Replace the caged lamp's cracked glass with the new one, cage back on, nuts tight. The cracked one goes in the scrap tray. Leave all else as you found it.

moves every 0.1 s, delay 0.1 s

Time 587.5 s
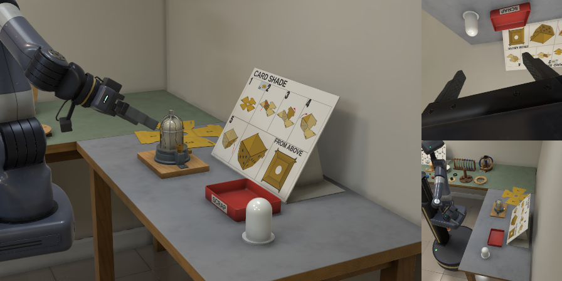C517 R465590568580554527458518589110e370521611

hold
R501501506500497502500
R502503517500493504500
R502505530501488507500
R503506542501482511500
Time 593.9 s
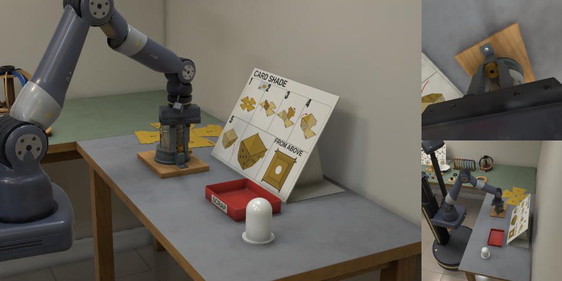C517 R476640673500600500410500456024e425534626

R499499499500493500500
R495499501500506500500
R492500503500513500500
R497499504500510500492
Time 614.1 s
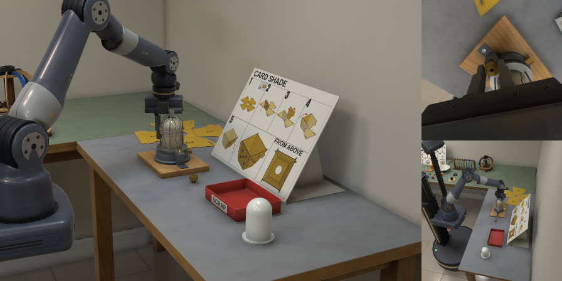C517 R463639699499600500600501497024e420539639

R499499499500500499494
hold
hold
R499499499500484500490
R499499499500468500500
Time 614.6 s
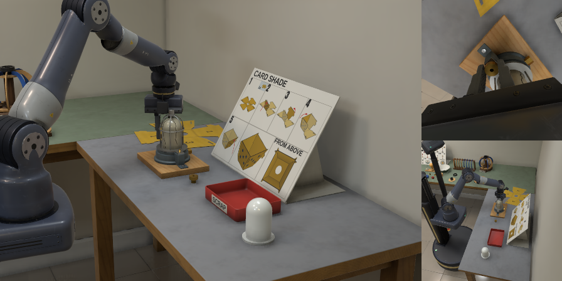C517 R463639699500600500600500501024e420539639

R499499499500460500500
R499499499500459501510
R499499499500474501500
R501499498500493500500
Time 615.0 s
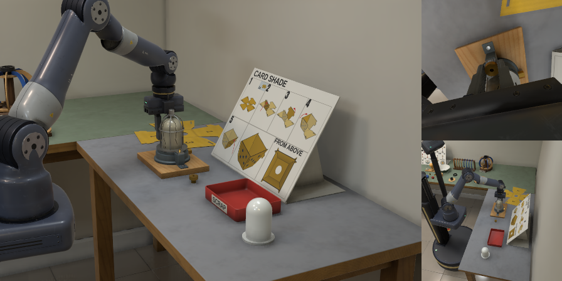C517 R462639699500600500584500554031e420539640

R505499496500507500500
R507499494500514500500
R501499493500510500492
R494499495
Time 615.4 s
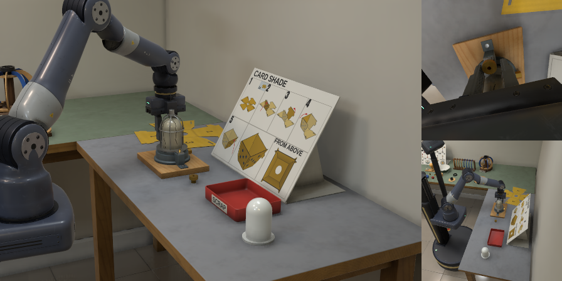C517 R464639698500600500589500546034e421539639

R490499505
R489499513
R494499512500500500500
R502499504
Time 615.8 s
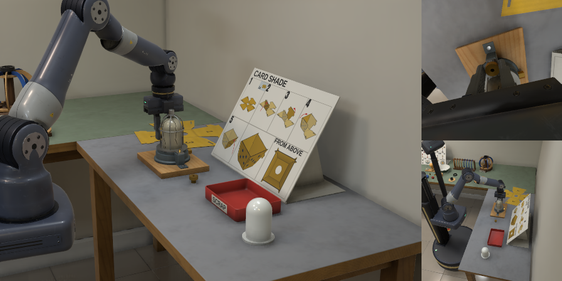C517 R462639701501600500589500545027e420539641

R507499494
R510499485
R506499485
R498499493
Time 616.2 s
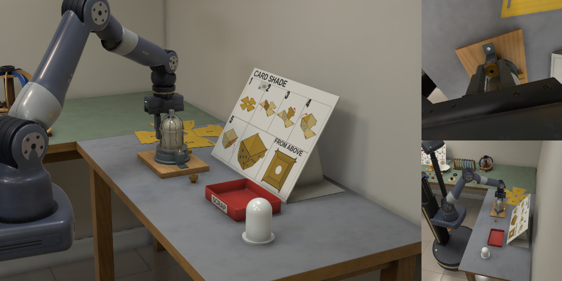C517 R463639698500600500590500545027e421538639

R491499505
R489500513
R494500512
R502500504
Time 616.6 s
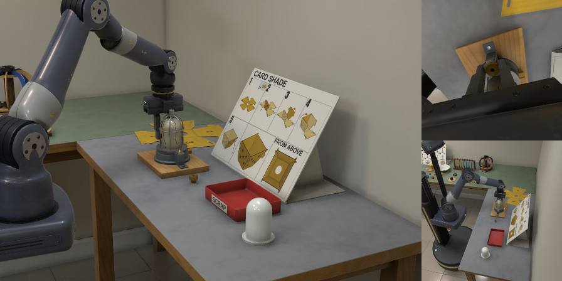C517 R462639701501600500590499545027e420539641

R508499493
R510499485
R505499486
R498499493
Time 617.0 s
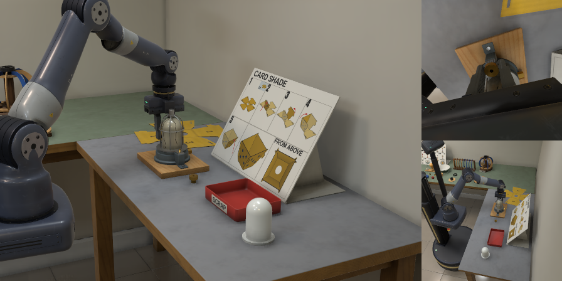C517 R463639698500600500589500545027e421538639

R492499504
R489499513
R494499512
R502499504
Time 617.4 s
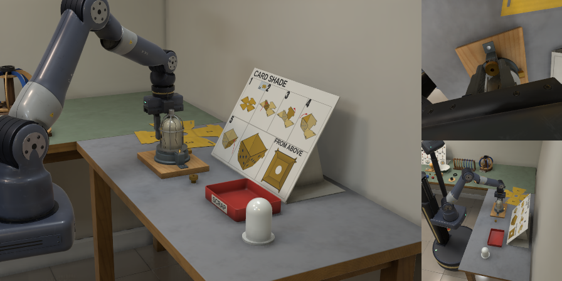C517 R462639701501600500590499545027e420539640

R508499494
R510499485
R505499486
R498499493
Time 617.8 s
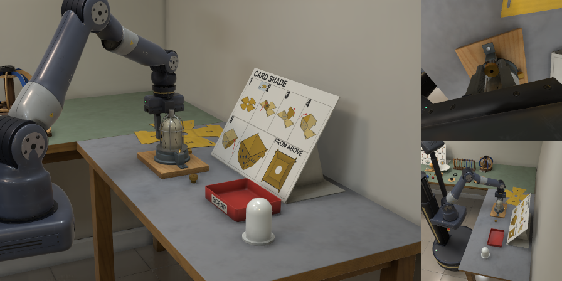C517 R464639698500600500589500545026e420538639

R491499505
R489499513
R494499512
R502500504
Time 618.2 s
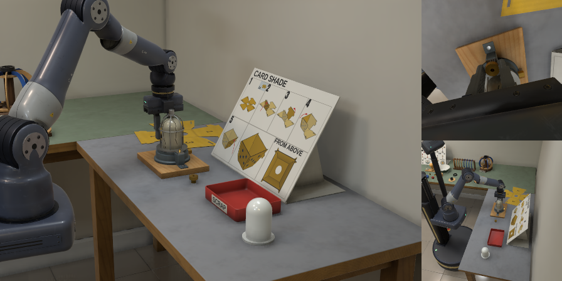C517 R462639701501600500590499545027e420539640

R508499494
R510499485
R506499486
R498499493
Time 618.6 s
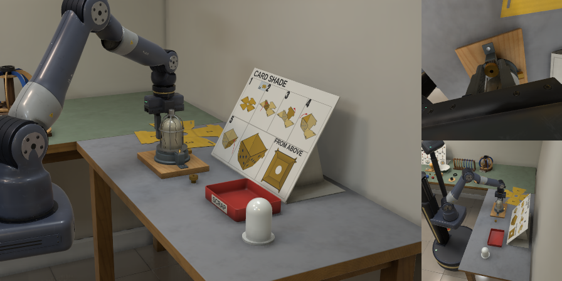C517 R463639698500600500589500545027e421539639

R491499504
R489499513
R494499512
R502499505
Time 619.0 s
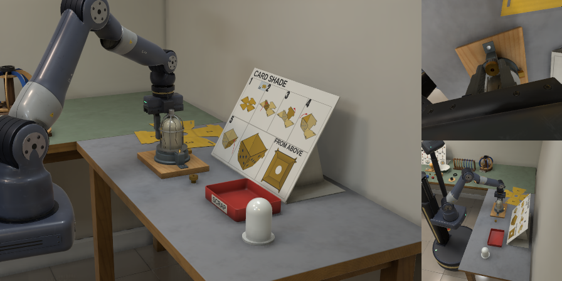C517 R462639701501600500590499545027e420539640

R508499494
R510499485
R506499485
R498499493
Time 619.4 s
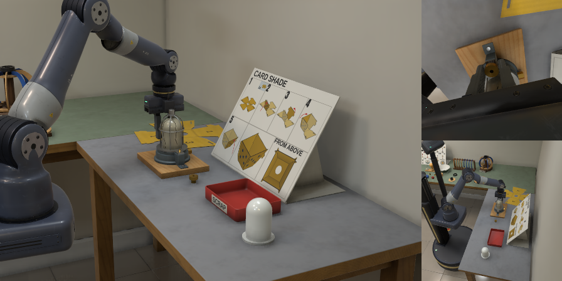C517 R463639698500600500589501545027e421538639

R491499505
R489499513
R494499511
R502500504
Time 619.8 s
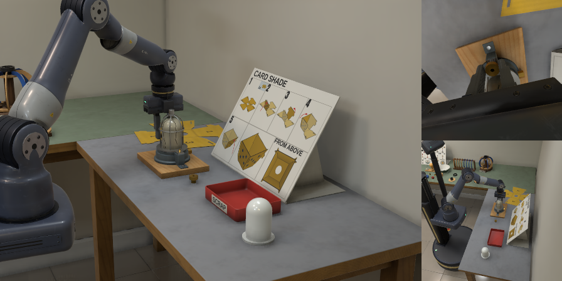C517 R462639701501600500590499545027e420539640

R508499494
R510499485
R505499486
R498499493
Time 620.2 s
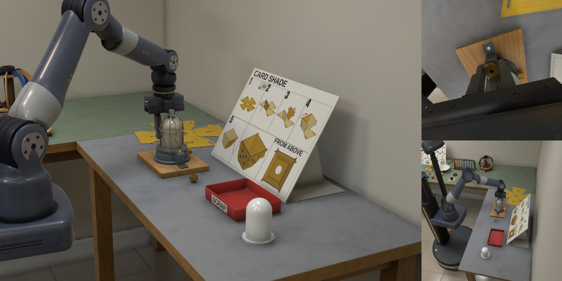C517 R463639698500600500589500545026e420538638

R491499504
R489499513
R494499512
R502499505
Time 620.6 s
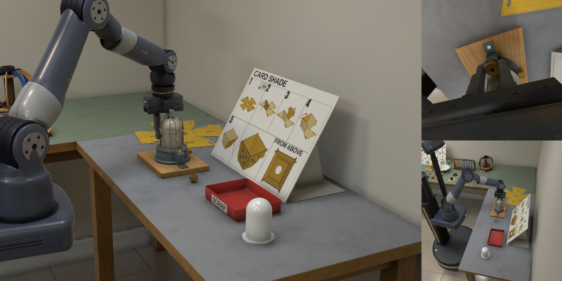C517 R462639701501600500589500545027e420539640

R508499493
R510499485
R506499486
R498499493
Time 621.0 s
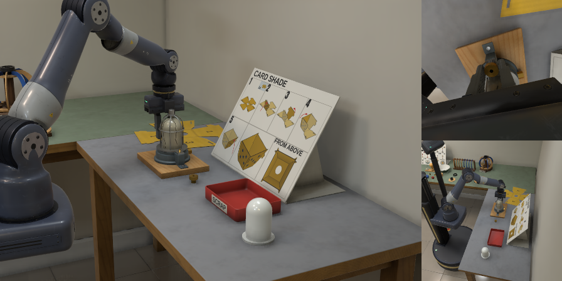C517 R463639698500600500589500545027e420538639

R491499504
R489499513
R494499512
R501500505
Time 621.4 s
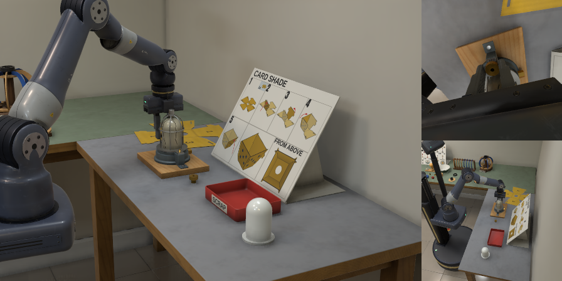C517 R462639701501600500590500545026e420539640

R507499493
R509499485
R508499487
hold
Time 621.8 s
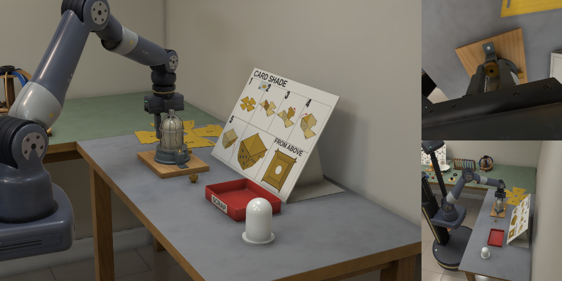C517 R463639698500600500589500545027e421539639

hold
R502499499
hold
R499499498
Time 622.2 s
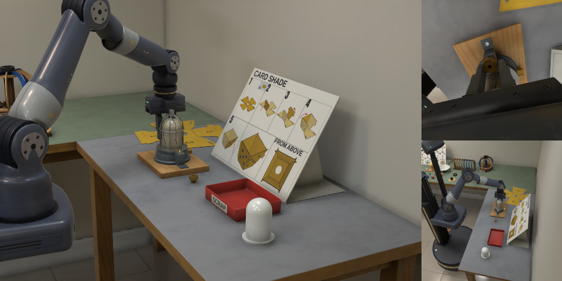C517 R464639698500600500589500545027e421539639

R495499498
R491499505
R490499513
R494499512
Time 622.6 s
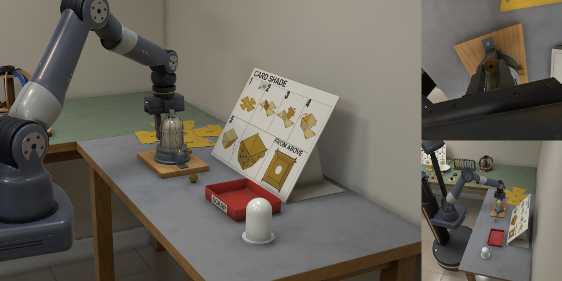C517 R462639699501600500590500545027e420539640

R502499505
R508499494
R510499485
R506499486
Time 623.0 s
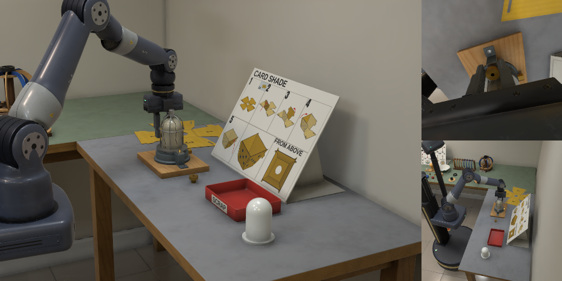C517 R463639700500600499589500545027e420539639

R498499493
R491499504
R489499513
R494499512
